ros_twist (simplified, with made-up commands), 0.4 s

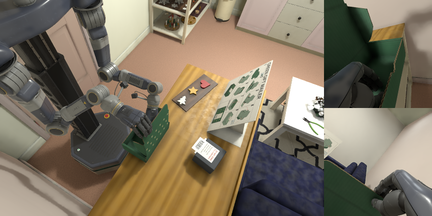R 532 -67 254, 59 -2 -81, 80 -3 59, 0, tips 15 40 124, 22 53 125, 4 53 125, -13 55 122, -28 51 110. L 456 22 17, -15 -26 -95, -61 78 -12, 10, tips 17 -37 123, 21 -63 125, 5 -60 123, -12 -61 119, -27 -67 110. Base. Camera 721 -342 933, -23 49 -84, 88 48 3

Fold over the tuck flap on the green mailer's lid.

right_twist: {linear: {x: -0.038, y: -0.001, z: -0.016}, angular: {x: -0.04, y: -0.69, z: -0.01}}
right_gripper: {position: 0.000}
right_thumb: {thumb_x: 0.000, thumb_y: 0.000, thumb_z: 0.000}
right_index: {index_x: 0.000, index_y: 0.000, index_z: 0.000}
right_middle: {middle_x: 0.000, middle_y: 0.000, middle_z: 0.000}
right_ring: {ring_x: 0.000, ring_y: 0.000, ring_z: 0.000}
right_little: {little_x: 0.000, little_y: 0.000, little_z: 0.000}
left_twist: {linear: {x: -0.001, y: 0.000, z: 0.001}, angular: {x: 0.00, y: 0.00, z: 0.00}}
left_gripper: {position: 0.017}
left_thumb: {thumb_x: 0.000, thumb_y: 0.000, thumb_z: 0.000}
left_index: {index_x: 0.000, index_y: 0.000, index_z: 0.000}
left_middle: {middle_x: 0.000, middle_y: 0.000, middle_z: 0.000}
left_ring: {ring_x: 0.000, ring_y: 0.000, ring_z: 0.000}
left_little: {little_x: 0.000, little_y: 0.000, little_z: 0.000}
cmd_vel: {linear: {x: 0.000, y: 0.000}, angular: {z: 0.000}}
